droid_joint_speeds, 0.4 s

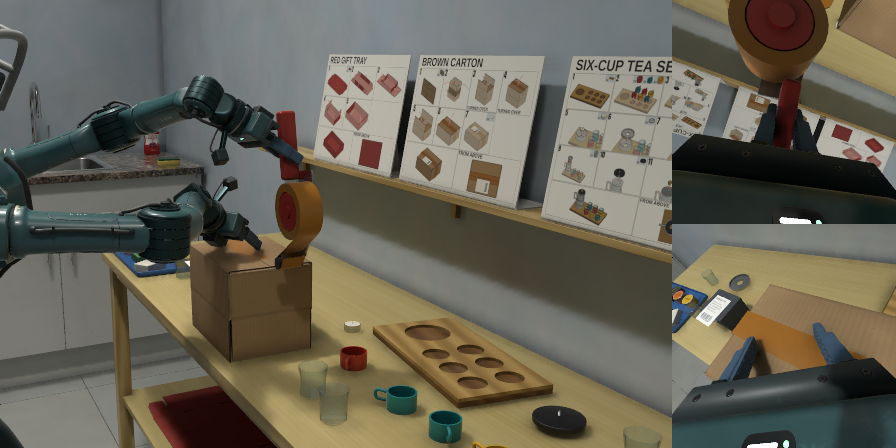R joints 85 8 -89 81 -131 45 47, 587 147 208, 61 55 -57, 68 -74 0, 78. L joints 110 -7 -83 58 -127 82 -103, 634 -81 423, 82 4 -57, -14 98 -14, 22. Torso joints 361. Base. Camera 163 -1493 616, 36 91 -21, 93 -37 1

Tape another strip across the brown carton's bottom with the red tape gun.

[0.00, 0.00, 0.00, 0.00, 0.00, 0.00, 0.00, 0.29, -0.15, -0.53, -0.33, -0.60, -0.06, 0.00, -0.34, 1.00, 0.000, 0.000, 0.000, 0.000]
